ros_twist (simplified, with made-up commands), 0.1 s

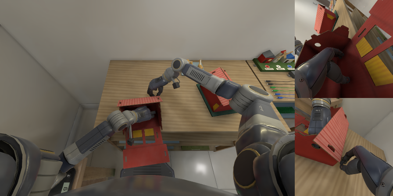R 486 -50 910, -16 -2 -99, 2 100 -2, 1, tips 15 39 124, 21 49 122, 6 61 125, -10 40 66, -21 39 60. L 372 20 865, 41 7 -91, -25 97 -4, 78, tips 7 -5 124, 21 -101 125, 6 -96 125, -10 -40 64, -21 -39 59. Base. Head 0 58. Camera 98 -1 1509, 53 0 -85, 0 -100 0

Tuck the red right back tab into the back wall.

right_twist: {linear: {x: -0.011, y: 0.036, z: -0.011}, angular: {x: -0.13, y: 0.00, z: -0.37}}
right_gripper: {position: 0.000}
right_thumb: {thumb_x: 0.000, thumb_y: 0.000, thumb_z: 0.000}
right_index: {index_x: 0.000, index_y: 0.000, index_z: 0.000}
right_middle: {middle_x: 0.000, middle_y: 0.000, middle_z: 0.000}
right_ring: {ring_x: 0.000, ring_y: 0.000, ring_z: 0.000}
right_little: {little_x: 0.000, little_y: 0.000, little_z: 0.000}
left_twist: {linear: {x: 0.000, y: 0.000, z: 0.000}, angular: {x: 0.00, y: 0.00, z: 0.00}}
left_gripper: {position: 0.082}
left_thumb: {thumb_x: 0.000, thumb_y: 0.000, thumb_z: 0.000}
left_index: {index_x: 0.000, index_y: 0.000, index_z: 0.000}
left_middle: {middle_x: 0.000, middle_y: 0.000, middle_z: 0.000}
left_ring: {ring_x: 0.000, ring_y: 0.000, ring_z: 0.000}
left_little: {little_x: 0.000, little_y: 0.000, little_z: 0.000}
cmd_vel: {linear: {x: 0.000, y: 0.000}, angular: {z: 0.00}}
head: {pan: 0.00, tilt: 0.00}
